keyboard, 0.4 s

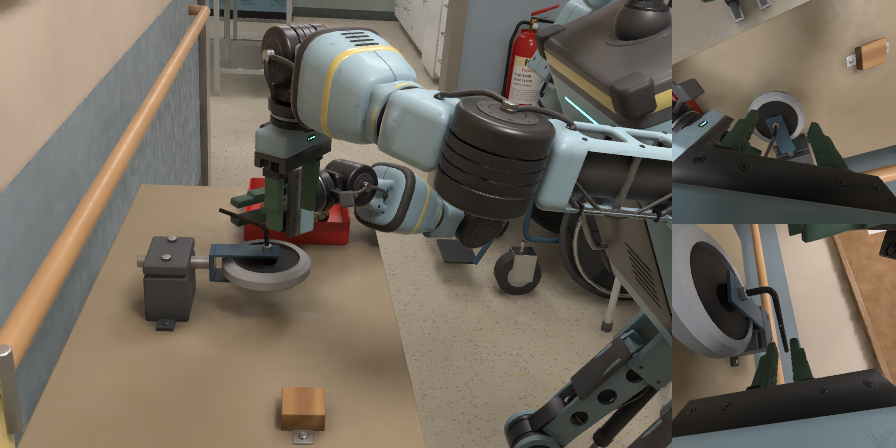R -112 455 991, -77 0 -64, 1 -100 -1, 18. L -35 411 903, 0 100 0, -50 -1 -86, 70. Base. Camera 580, 2 43 90, 100 -6 0

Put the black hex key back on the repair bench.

R> a9 r2 s8 q7
